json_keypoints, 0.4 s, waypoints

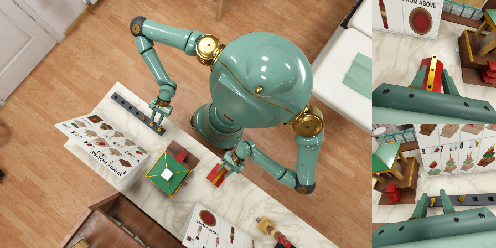R 391 -293 1001, 74 11 -67, 16 -99 1, 30. L 387 154 944, 77 -2 -63, -2 -100 0, 38. Base. Camera 449 -44 2166, -12 -10 -99, -61 79 0
{"right": {"points": [302.9, -306.6, 1081.2, 387.2, -268.7, 1000.6, 395.0, -318.1, 1001.2]}, "left": {"points": [293.9, 156.2, 1020.3, 386.1, 125.3, 944.3, 387.4, 182.9, 944.3]}, "base": [0.0, 0.0, 0.000]}

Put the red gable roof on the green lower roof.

{"right": {"points": [303.2, -306.5, 1081.3, 387.3, -268.8, 1000.6, 395.1, -318.2, 1001.1]}, "left": {"points": [316.2, 156.5, 981.1, 408.6, 125.6, 905.3, 409.7, 183.2, 905.1]}, "base": [0.0, 0.1, 0.000]}
